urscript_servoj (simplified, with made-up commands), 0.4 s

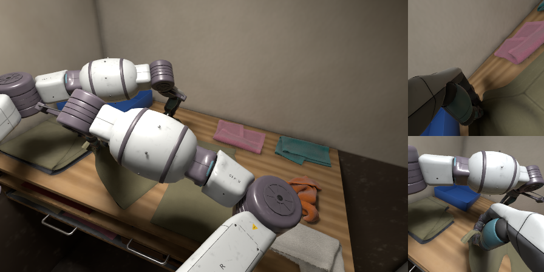R joints 120 16 -71 124 60 -89 90, 539 222 194, -6 29 -96, 94 33 4, 0, tips 22 59 151, 31 79 154, 6 80 154. L joints 126 38 -86 86 56 -86 51, 908 225 133, -5 24 -97, -99 -14 1, 0, tips 22 -36 153, 29 -56 153, 8 -56 152. Torso joints 368. Base. Camera 188 -336 683, 72 38 -58, 52 -85 9
right: servoj([2.0920, 0.2760, -1.2366, 2.1637, 1.0432, -1.5570, 1.5659])
right: rq_move(255)
right: set_thumb([0.022, 0.059, 0.151])
right: set_index([0.031, 0.079, 0.154])
right: set_middle([0.006, 0.080, 0.154])
left: servoj([2.2061, 0.6649, -1.5086, 1.5021, 0.9780, -1.4949, 0.8819])
left: rq_move(255)
left: set_thumb([0.022, -0.036, 0.153])
left: set_index([0.029, -0.056, 0.153])
left: set_middle([0.008, -0.056, 0.152])
set_torso([0.368])
set_base([0.000, 0.000, 0.0000])

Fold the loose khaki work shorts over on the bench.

right: servoj([2.0720, 0.4051, -1.1393, 2.2206, 1.1167, -1.5405, 1.5693])
right: set_thumb([0.025, 0.086, 0.137])
right: set_index([0.029, 0.060, 0.147])
right: set_middle([0.006, 0.070, 0.150])
left: servoj([2.2411, 0.5737, -1.5262, 1.4467, 0.9725, -1.5598, 0.8616])
left: set_thumb([0.026, -0.072, 0.140])
left: set_index([0.029, -0.037, 0.144])
left: set_middle([0.007, -0.050, 0.148])
set_torso([0.369])
set_base([0.000, 0.000, 0.0001])
